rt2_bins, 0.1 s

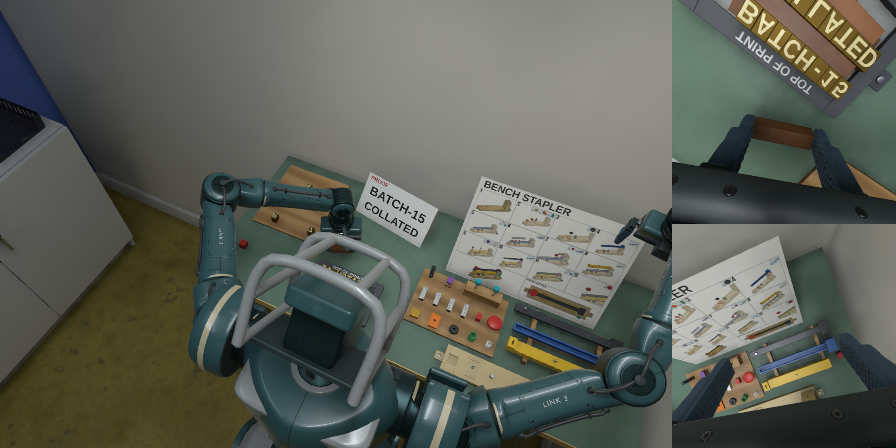R 531 -517 384, 29 -5 -96, -20 -98 0, 110. L 475 151 62, 0 -1 -100, -37 93 -1, 59. Base. Camera -215 -130 1203, 54 23 -81, 40 -91 1

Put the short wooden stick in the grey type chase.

0 128 128 128 128 128 128 0 116 114 128 128 127 163 141 128 128 128
